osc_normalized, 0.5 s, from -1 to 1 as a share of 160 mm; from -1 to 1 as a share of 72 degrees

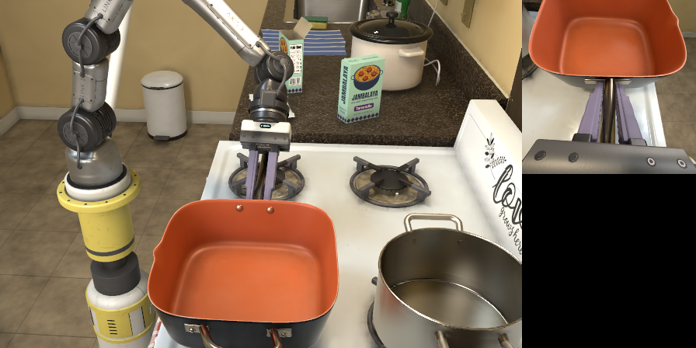R 369 -240 117, -6 -73 -68, -100 8 0, 17. Camera 431 -945 595, -7 86 -51, 100 8 -1

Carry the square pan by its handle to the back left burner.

[-0.002, 0.011, 0.112, -0.016, 0.003, -0.001, 1.00]
